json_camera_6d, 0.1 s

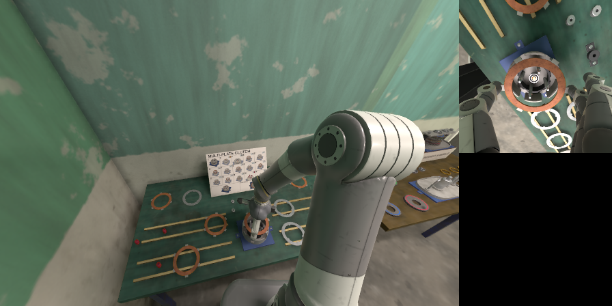R 134 337 780, 0 77 63, 31 -60 73, 130, tips 0 -78 176, 30 99 175, 0 75 179, -30 99 175. Base. Camera 865, 0 -78 -63
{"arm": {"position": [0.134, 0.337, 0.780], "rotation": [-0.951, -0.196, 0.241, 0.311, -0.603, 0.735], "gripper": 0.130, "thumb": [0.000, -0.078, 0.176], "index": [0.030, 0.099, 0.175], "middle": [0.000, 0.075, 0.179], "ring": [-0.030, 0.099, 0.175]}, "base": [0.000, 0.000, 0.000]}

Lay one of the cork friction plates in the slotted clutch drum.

{"arm": {"position": [0.134, 0.354, 0.791], "rotation": [-0.950, -0.198, 0.240, 0.311, -0.608, 0.731], "gripper": 0.115, "thumb": [0.000, -0.057, 0.180], "index": [0.030, 0.099, 0.175], "middle": [0.000, 0.042, 0.181], "ring": [-0.030, 0.098, 0.175]}, "base": [0.000, 0.000, 0.000]}
